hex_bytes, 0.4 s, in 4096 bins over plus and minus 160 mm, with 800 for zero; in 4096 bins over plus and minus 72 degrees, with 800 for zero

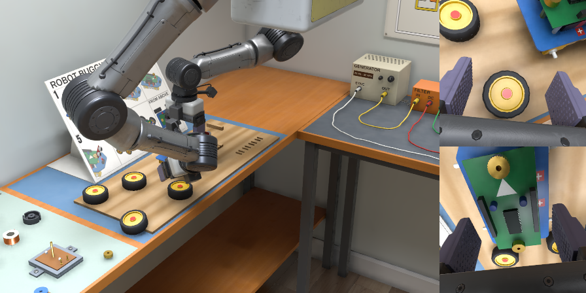R -99 711 1531, 0 100 0, 82 0 -57, 80. L -110 743 1380, -37 61 70, 88 0 47, 82. Base. Camera 1672, 0 44 90, 100 1 0

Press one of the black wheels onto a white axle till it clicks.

8077FC84780080080026F7DC80181B800800800207800800800
